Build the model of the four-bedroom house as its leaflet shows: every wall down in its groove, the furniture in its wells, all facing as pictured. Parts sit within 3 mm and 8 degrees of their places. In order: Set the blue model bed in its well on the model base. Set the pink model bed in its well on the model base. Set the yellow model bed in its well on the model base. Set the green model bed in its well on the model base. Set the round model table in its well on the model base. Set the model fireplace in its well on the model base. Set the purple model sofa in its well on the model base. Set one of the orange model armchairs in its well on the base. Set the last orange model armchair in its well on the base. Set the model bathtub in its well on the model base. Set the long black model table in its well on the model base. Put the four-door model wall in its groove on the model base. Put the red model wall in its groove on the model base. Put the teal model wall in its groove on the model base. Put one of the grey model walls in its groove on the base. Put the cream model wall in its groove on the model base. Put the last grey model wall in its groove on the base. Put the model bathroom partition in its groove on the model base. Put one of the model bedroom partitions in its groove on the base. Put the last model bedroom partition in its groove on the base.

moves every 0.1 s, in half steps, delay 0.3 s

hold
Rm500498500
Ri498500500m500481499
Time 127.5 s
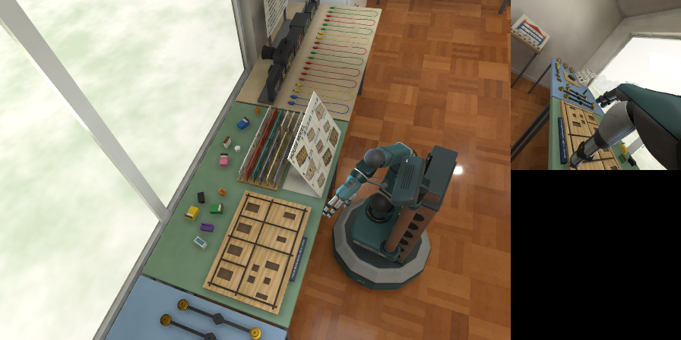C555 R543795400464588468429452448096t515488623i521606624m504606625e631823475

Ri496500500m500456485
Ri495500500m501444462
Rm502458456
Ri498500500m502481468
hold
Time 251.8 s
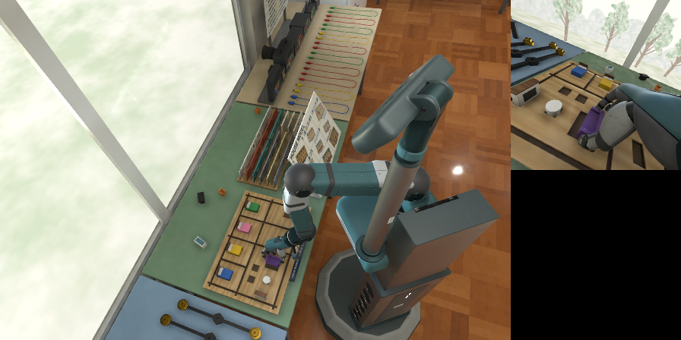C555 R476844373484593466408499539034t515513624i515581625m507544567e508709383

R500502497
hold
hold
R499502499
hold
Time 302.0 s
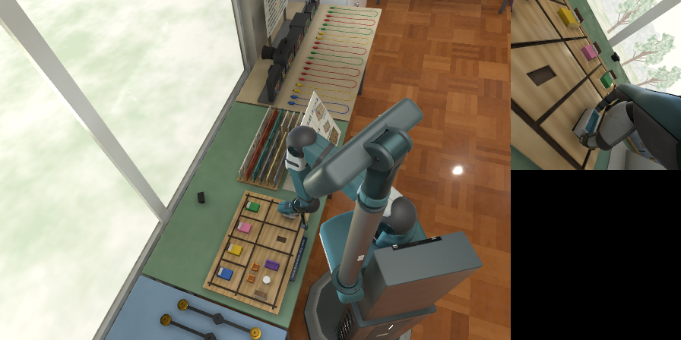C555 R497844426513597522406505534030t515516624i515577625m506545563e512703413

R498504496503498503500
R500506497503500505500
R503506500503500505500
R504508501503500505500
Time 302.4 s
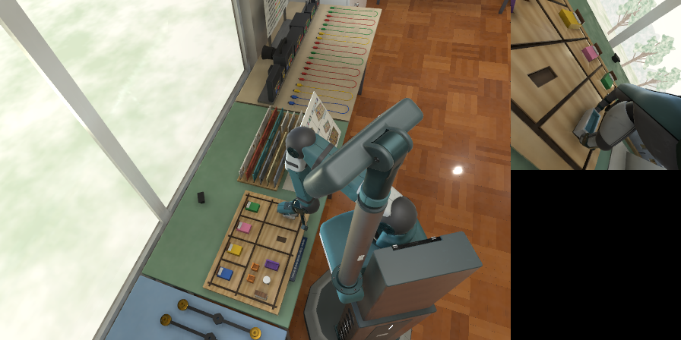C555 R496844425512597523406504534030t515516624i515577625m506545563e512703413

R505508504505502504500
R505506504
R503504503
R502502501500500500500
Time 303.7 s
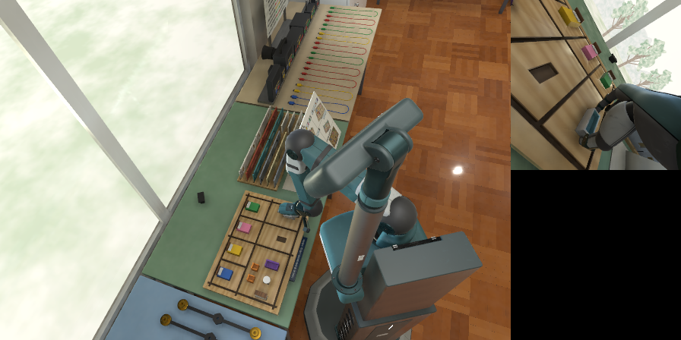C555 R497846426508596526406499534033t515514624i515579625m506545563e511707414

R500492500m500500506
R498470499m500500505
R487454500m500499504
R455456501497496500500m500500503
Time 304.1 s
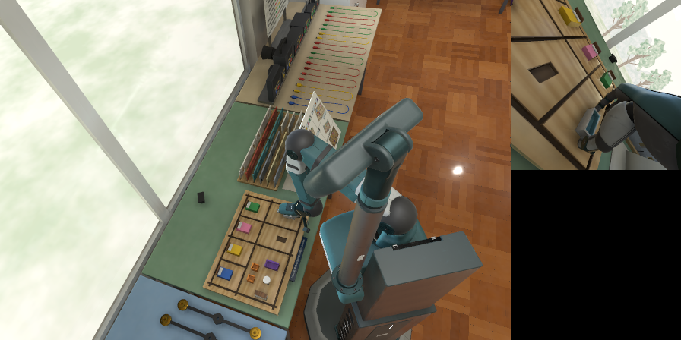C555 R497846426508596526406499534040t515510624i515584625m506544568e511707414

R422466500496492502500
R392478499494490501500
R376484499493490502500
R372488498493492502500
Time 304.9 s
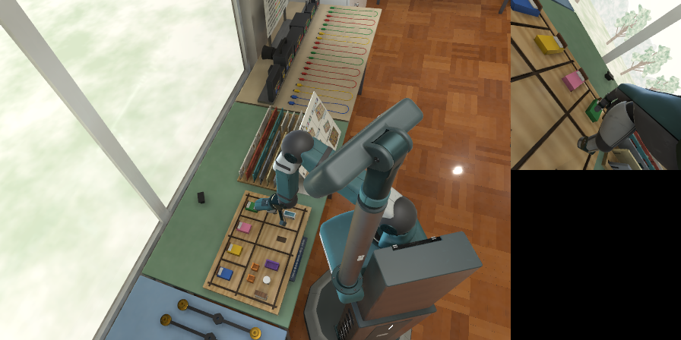C555 R468835426505598522404499527039t515510624i515584625m506544574e508696402

R370488496495498503500
R372488495495498503500
R379490495493500502500
R396490497
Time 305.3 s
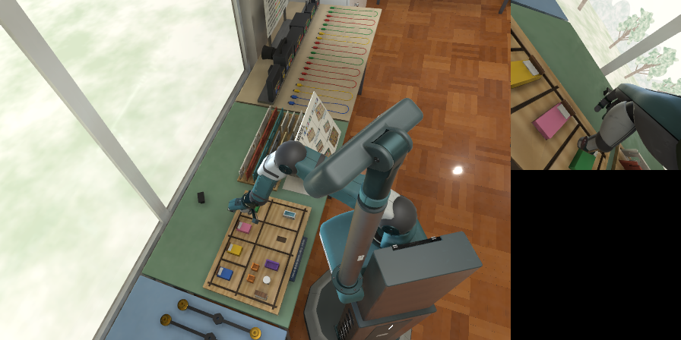C555 R440832426504599516403500523039t515510624i515584625m506544574e502701397

R416492498496500502500
R439494499497500503500
R460496498
R480498499
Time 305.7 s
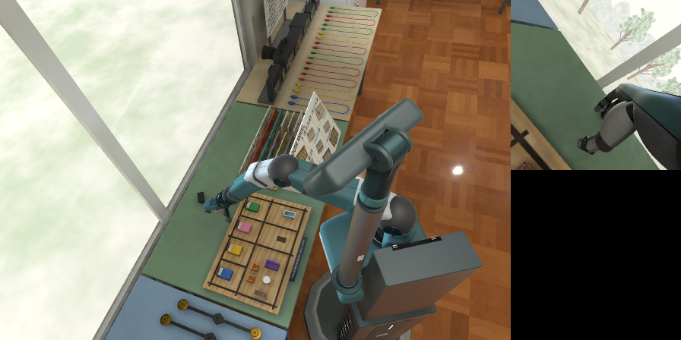C555 R415830425504599512403501523039t515510624i515584625m506544574e497712393

R496500499
hold
hold
B501500498
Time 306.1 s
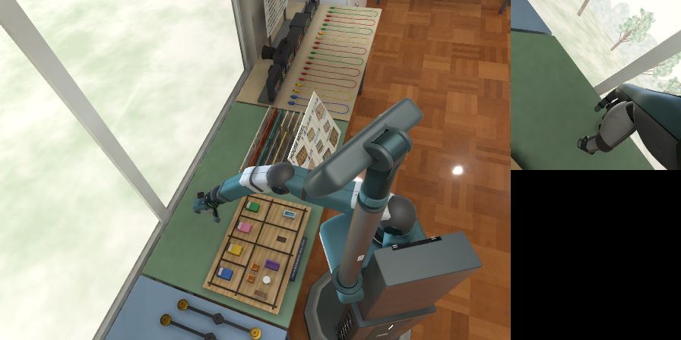C555 R405829425503599511403501523039t515510624i515584625m506544574e495719392

B507500491
B518500478
R501502506 B530499462
R501502508 B541498448
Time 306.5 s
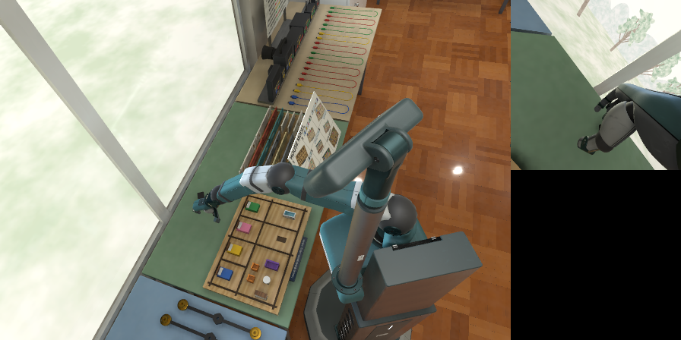C555 R405829425502599511403500523039t515510624i515584625m506544574e495719392

B549497439
R502500501 B555497433
R502500501 B558496428
B561496425
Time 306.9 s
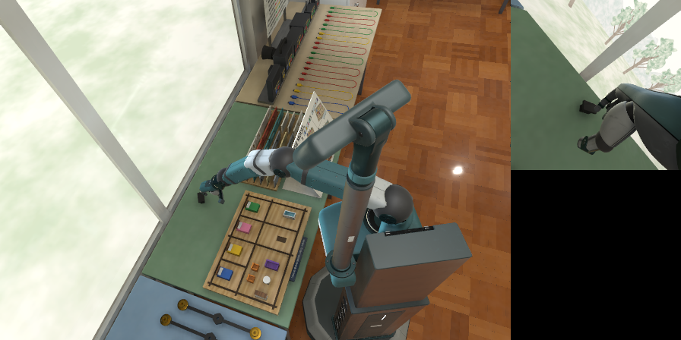C555 R413830454504599511405500532039t515510624i515584625m506544574e499719412

B560496427
B557496431
B552497437
B544497447
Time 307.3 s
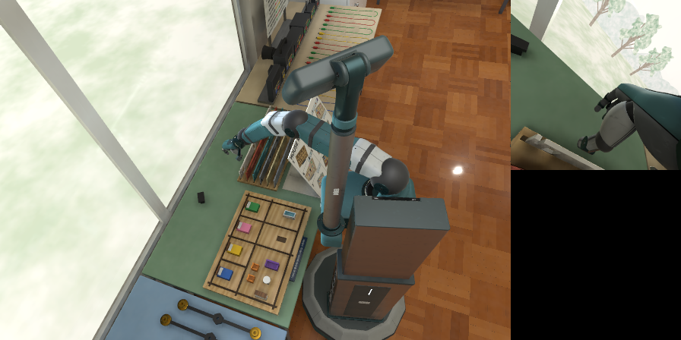C555 R438830510506599510414500552039t515510624i515584625m506544574e513719451

B535498458
B524499472
R499498496500500500500 B513499486
R497498495 B504499498
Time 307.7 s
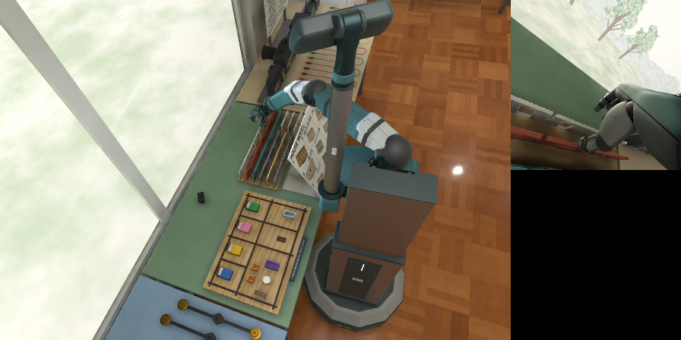C555 R470830556507599508426500567039t515510624i515584625m506544574e532719484

B503499510
B506499520
B510500531
R500500500 B513500541
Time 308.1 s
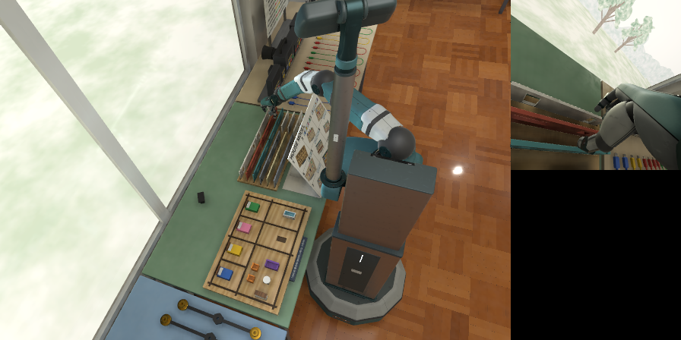C555 R480830568508599507430500571039t515510624i515584625m506544574e539719493

B515500550
B518500557
R500500500 B520501565
B522501572
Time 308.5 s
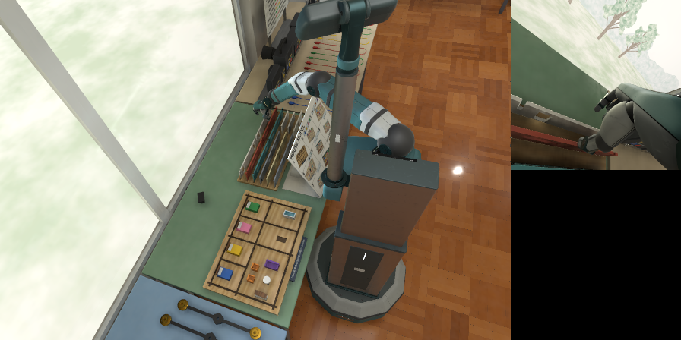C555 R469830562507599508424500565039t515510624i515584625m506544574e534719492

R499500497 B524501577
B526501581
R500500500 B527502585
B527502587
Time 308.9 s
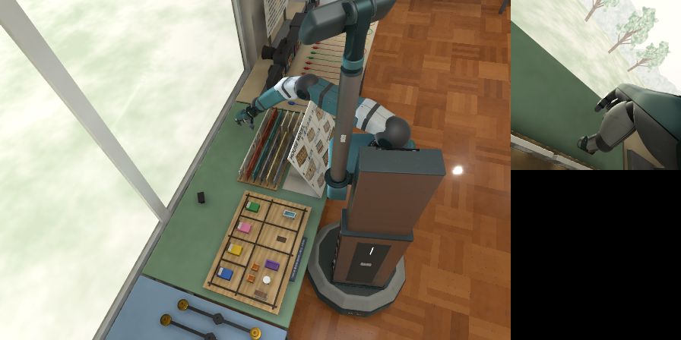C555 R446829547505599509413500550039t515510624i515584625m506544574e522719489

B526502586
B526502585
B526502581
B524502577
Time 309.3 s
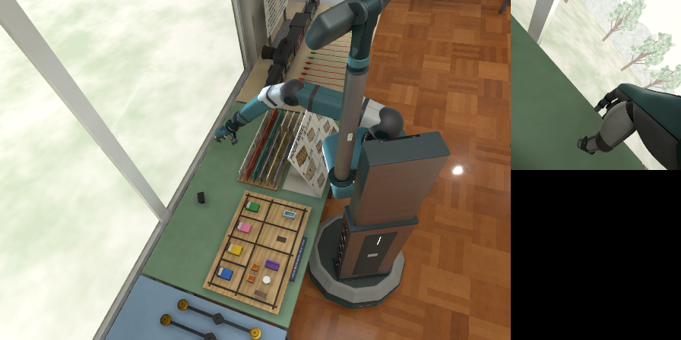C555 R421830521503599510404500528039t515510624i515584625m506544574e509719484

B522502572
B521502565
B518501556
R499500503 B515501548
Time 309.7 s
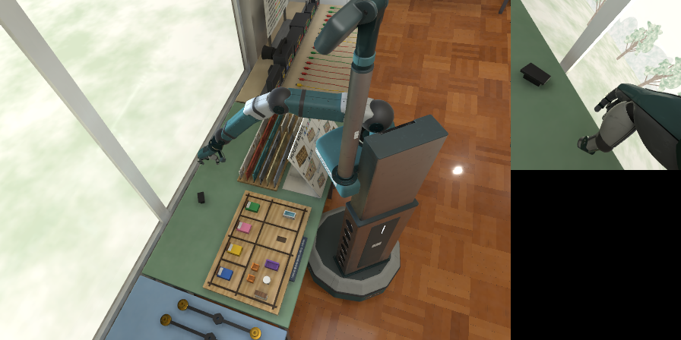C555 R402830491501599511400500505039t515510624i515584625m506544574e497719474

B513501539
R502498499 B510501529
R501500502 B506501518
B503501508
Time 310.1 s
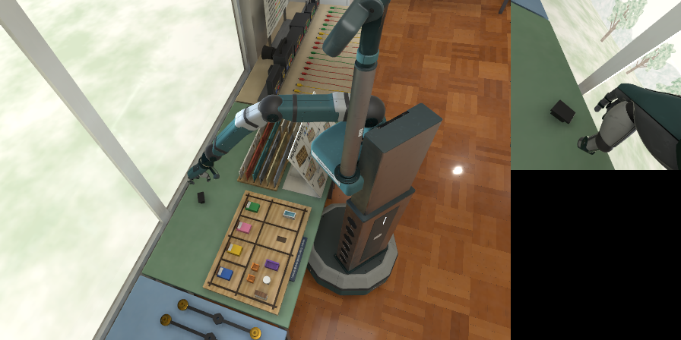C555 R394830466499599511401500488039t515510624i515584625m506544574e490719466

R501498502
hold
hold
hold
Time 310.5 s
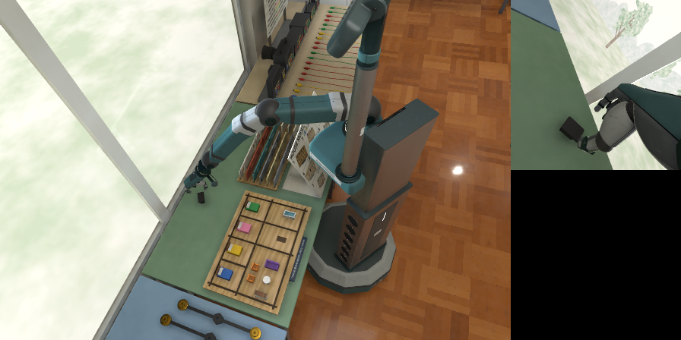C555 R392830456498599511402500482039t515510624i515584625m506544574e487719463

hold
R502520504 B500500500
R502540508500502500500
R502544508
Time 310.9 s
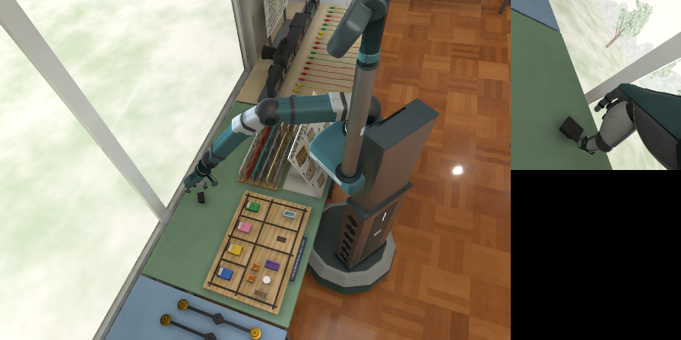C555 R392829457498599511402500482039t515510624i515584625m506544574e487719463

R501534506
R500518504
hold
R500500500
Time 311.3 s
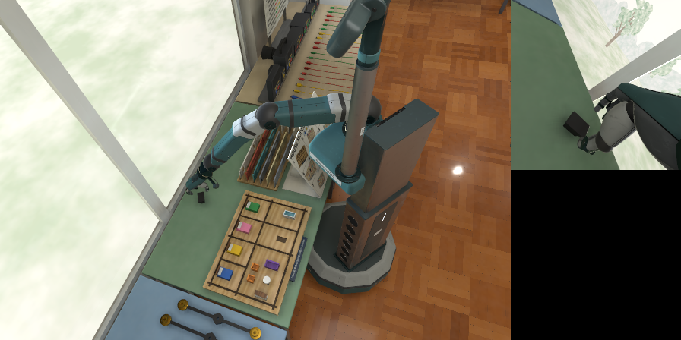C555 R392837458499599511402500483039t515510624i515584625m506544574e487725464

hold
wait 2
R498518496t500505500i500495500
R496536493500498500500
R499542494i500495500
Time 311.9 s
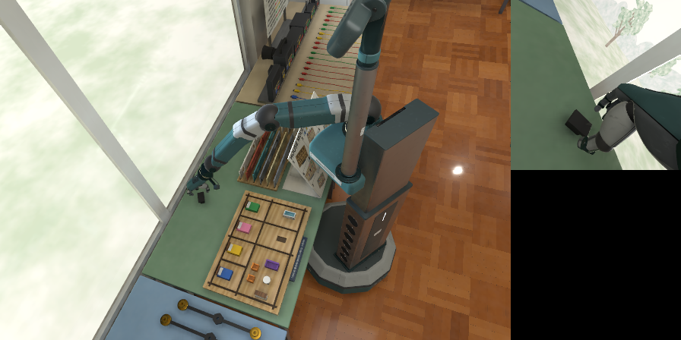C555 R392838458498599511402500483039t515510624i515584625m506544574e487727464

R498532496t500504500i500495500
R500518500i500495500
Rt500503500
Rt501500500i500499500
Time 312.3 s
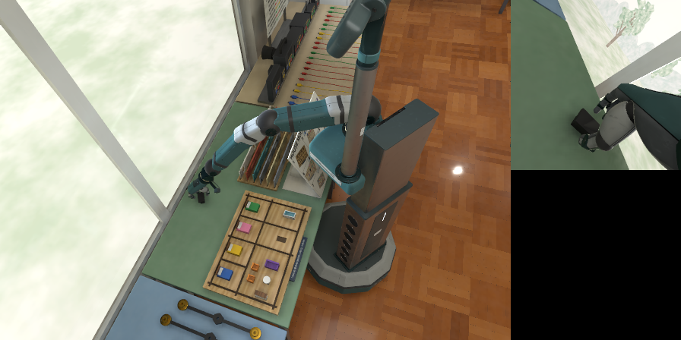C555 R392845457499599511402501482032t515514624i515579625m506544574e487733463

Rt501506499i501494499m500500499
Rt500504500i500495500m500499500
Rt500504500
Rt500503501i500497501m500500501
Rt500503500i500495500
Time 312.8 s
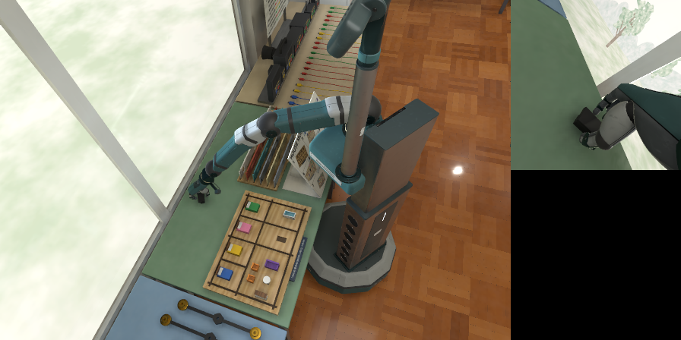C555 R392847457498599511402500482027t515518624i515574625m506544574e487736463

Rt500504500i500494500
Rt500505500i500494500
Rt500503499i500496499m500500499
Rt500504499m500500497
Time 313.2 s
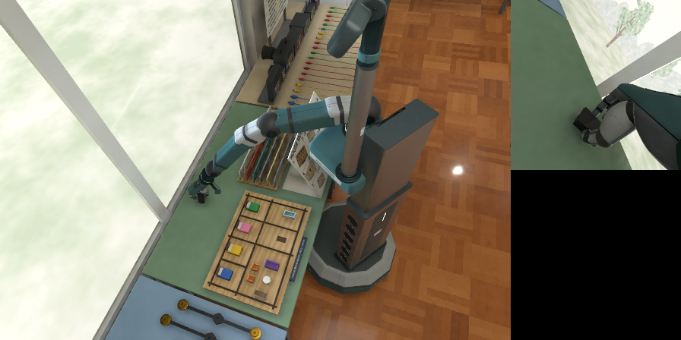C555 R392847457498599511402500482019t515522624i515569626m506543574e487736463

hold
Rm500500497
Rm500500497
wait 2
R502500499
R502502499501498502500
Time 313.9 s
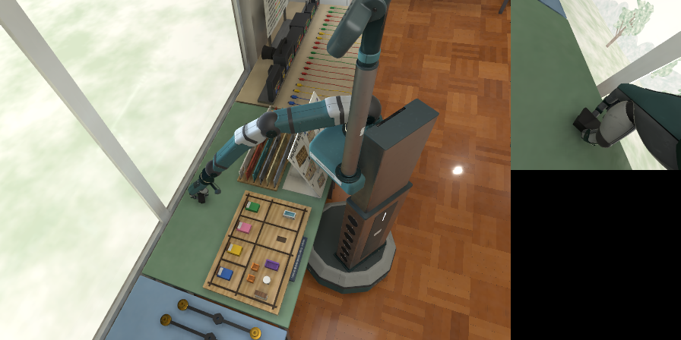C555 R392847457498599511402500482017t515523624i515567625m507544570e487736463

R501502497508488503500
R501502497515478504500
R503502496518474504500
R503502496519474506500
R503502496519476506500
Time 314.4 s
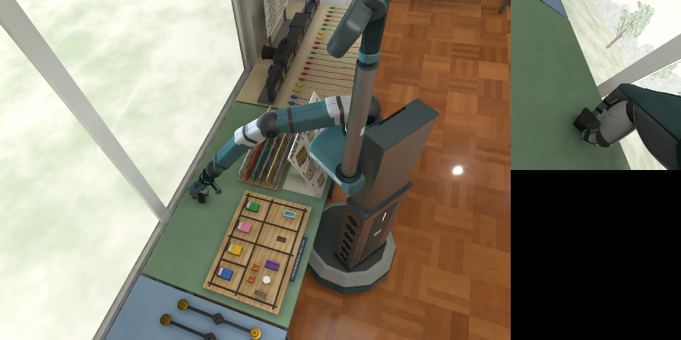C555 R392847457497599513402500479017t515523624i515567625m507544569e487736463

R504502498518476509500
R504502498519476511500
R504500498518478509500
R502500499512486505500
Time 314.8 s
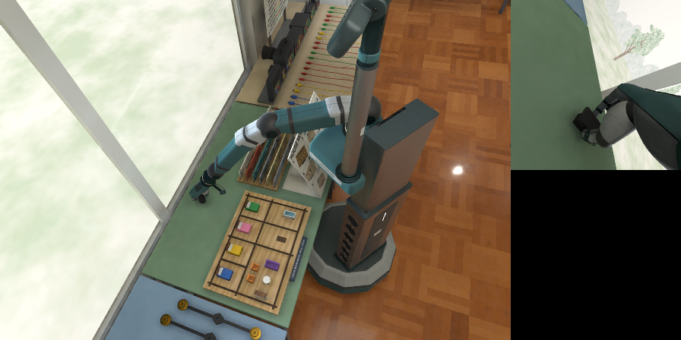C555 R392847457489596525408500461017t515523624i515567625m507544569e487735462

hold
hold
hold
Rt500508499i502492498m500500499
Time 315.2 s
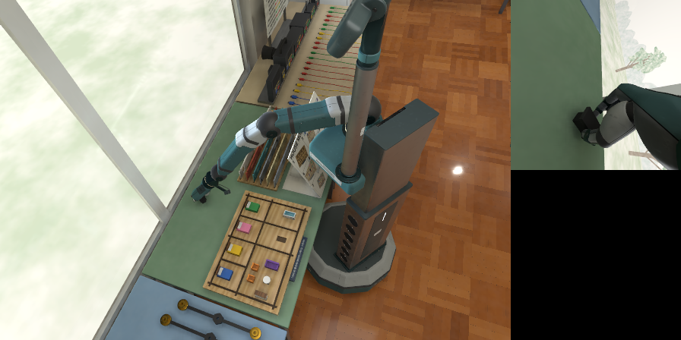C555 R392847457479592534415500447017t515523624i515567625m507544569e487734461

R500496500t500514497i502486496m500500498
R500476500t501518495i503482494m500500497
R504452498m500500497
R522442487500498500500t502518495i503482494m500500497
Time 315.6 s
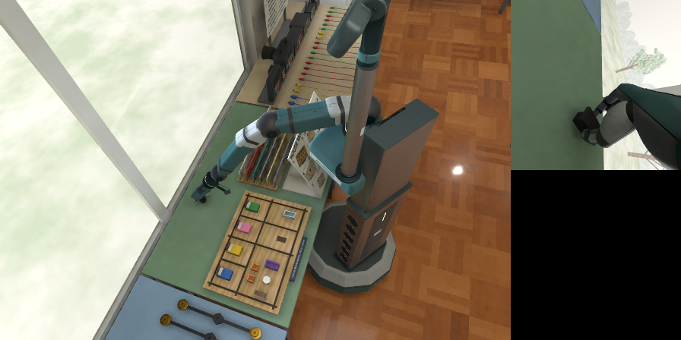C555 R392847457479591534415500447017t515524624i515566625m507544569e487734461

R545444473500496500500m500500497
R570454456500492500500m500501498
R592462443500488500500
R605470436500486500500
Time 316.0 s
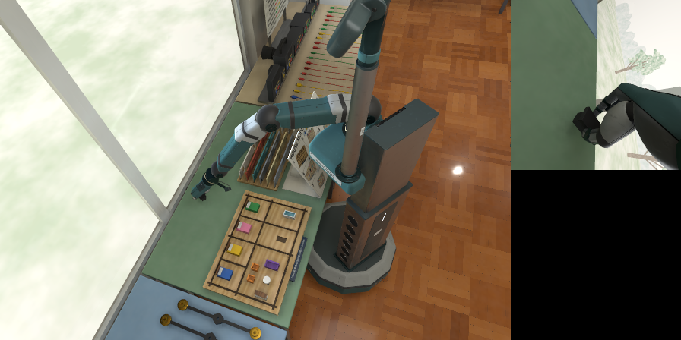C555 R395838455478591534416500446015t515525624i516566625m507544565e487724460

R609474432501484497500
R611480431501484497500
R613486430499482498500
R612494428500482500500
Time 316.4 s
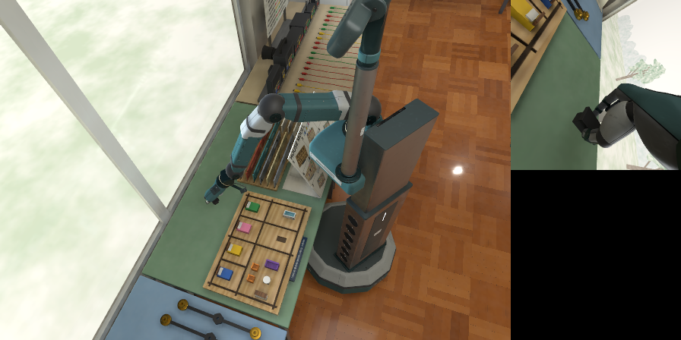C555 R414830443474591532421499439016t515525624i516566625m507545564e491706454

R612500428500480500500
R614504427501478497500
R613508430501476497500
R612514428500476500500
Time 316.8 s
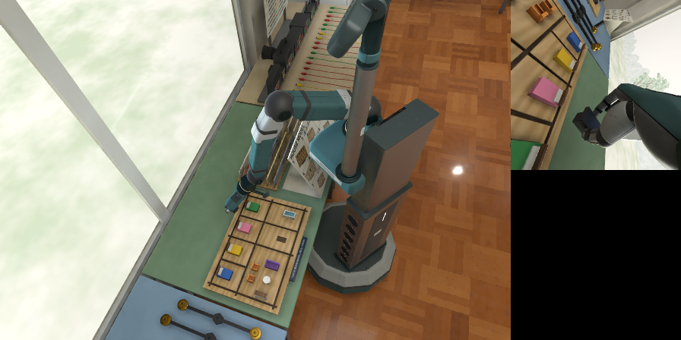C555 R438827428470591529430499429016t515525624i516566625m507545564e497695445

R612522428500474500500
R611528431500474500500
R607528433500474500500
R593526440500476500500
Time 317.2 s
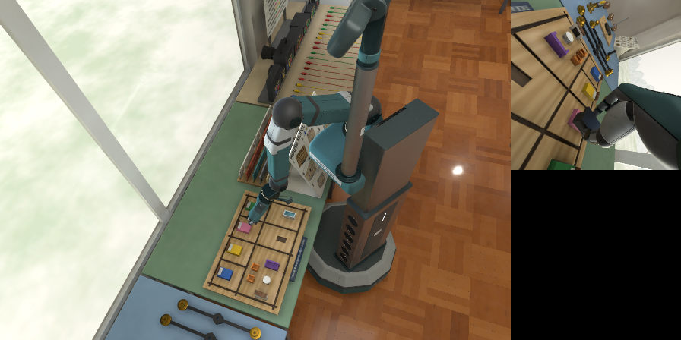C555 R461829413466591523443500418016t515525624i516566625m507545564e503692434

R578524450500478500500
R551526468499486498500t503518496i502482495m500500499
R527526482499494498500
R512518492
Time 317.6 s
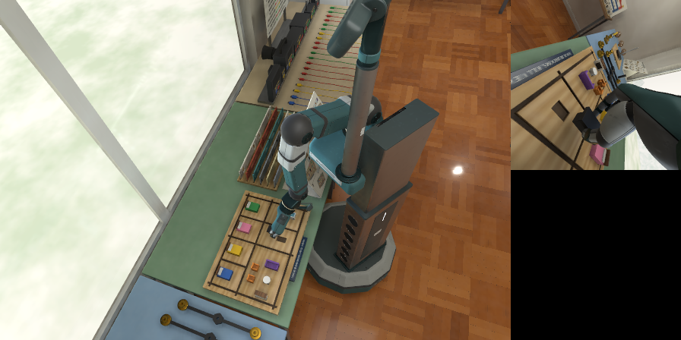C555 R481835400462591517460500409016t515525624i516566625m507545564e509696420

R504506496
hold
hold
hold
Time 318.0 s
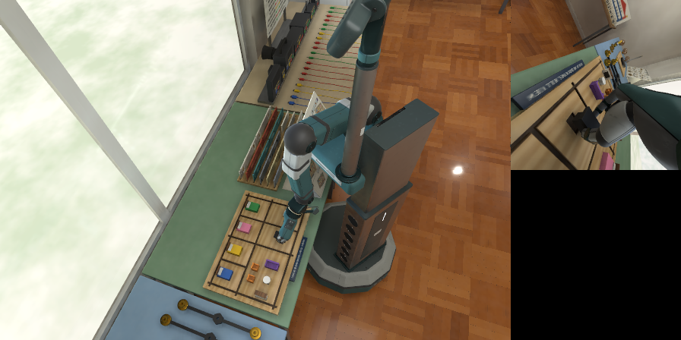C555 R486839397462591515464500407016t516525624i516566626m507545563e510701415

R500500500504498496500
R499502498508498494500
R497504499511498490500
R496504497511498490500
R497504499509498491500
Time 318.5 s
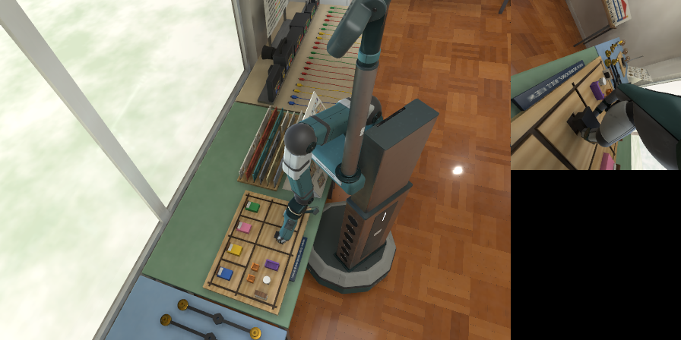C555 R486839397463591516464501407016t516525624i516566626m507545563e511701415

R500502500507500492500
R500504500
R500506500
R500506500
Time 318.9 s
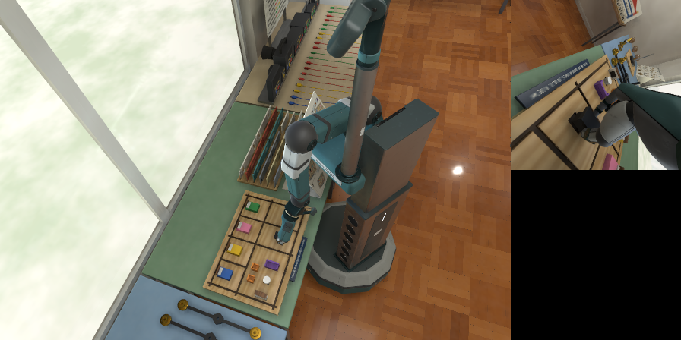C555 R486840397468592522466511407016t516525624i516566626m507545563e511699415

R500504500
R502502499500498500500
R503500496
R504500496498498501500
